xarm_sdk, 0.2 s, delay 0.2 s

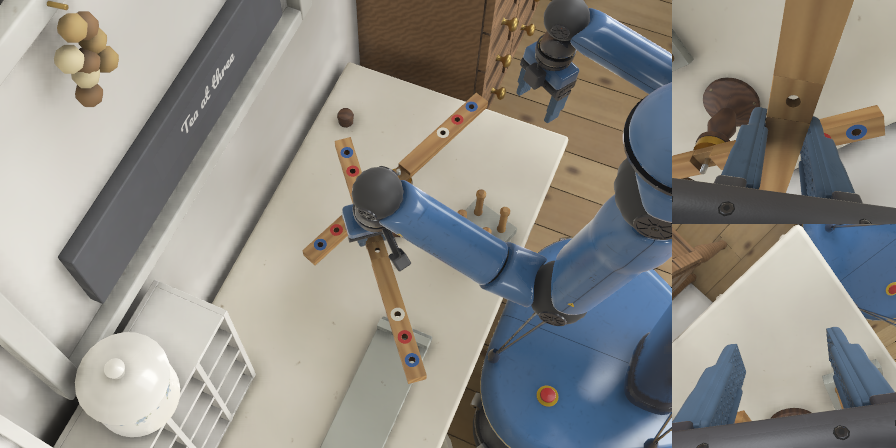R 306 -204 817, 5 9 -100, -87 50 0, 68. L 467 201 874, 13 -15 -98, 77 64 1, 29. Base. Camera 157 808 2239, 24 -39 -89, -90 -42 -6
right.set_servo_cartesian([306.3, -203.8, 817.3, 180.0, 5.7, -119.7])
right.set_gripper_position(615)
left.set_servo_cartesian([466.6, 201.0, 874.2, 179.6, 11.5, 129.6])
left.set_gripper_position(265)
base.move(0.0, 0.0, 0.0)

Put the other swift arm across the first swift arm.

right.set_servo_cartesian([306.2, -204.0, 817.2, 180.0, 5.7, -119.7])
left.set_servo_cartesian([499.5, 104.6, 878.3, 180.0, 11.6, 150.3])
left.set_gripper_position(174)
base.move(0.0, 0.1, 0.0)
